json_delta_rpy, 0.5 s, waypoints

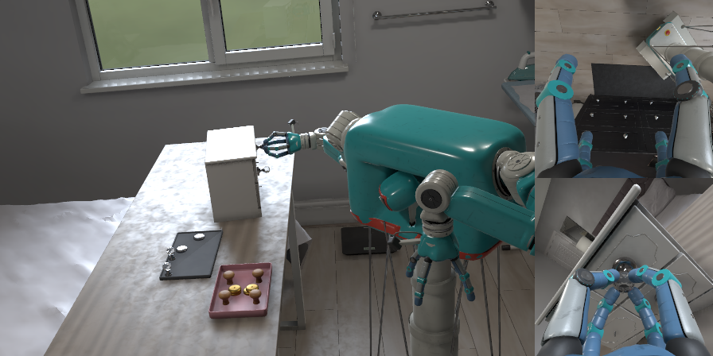R -129 -814 178, 78 -63 0, 5 6 -100, 20, tips 0 -16 123, 16 0 122, 0 17 122, -17 0 123. L 373 254 275, -1 2 -100, 0 -100 -2, 126, tips 0 73 123, 73 0 123, 0 -73 123, -73 0 123. Base. Camera 1356 894 1065, -59 -69 -41, -72 68 -11

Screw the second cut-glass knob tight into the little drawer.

{"right": {"position": {"x": 0.0, "y": 0.2, "z": -0.2}, "rotation": {"roll": 13.8, "pitch": -10.9, "yaw": -1.3}, "grip": 0.18, "thumb": {"thumb_x": 0.0, "thumb_y": -2.8, "thumb_z": 0.1}, "index": {"index_x": 2.4, "index_y": 0.0, "index_z": 0.3}, "middle": {"middle_x": 0.0, "middle_y": 2.3, "middle_z": 0.3}, "ring": {"ring_x": -2.8, "ring_y": 0.0, "ring_z": 0.2}}, "left": {"position": {"x": 0.3, "y": -0.2, "z": -0.1}, "thumb": {"thumb_x": 0.0, "thumb_y": 0.1, "thumb_z": 0.0}}}
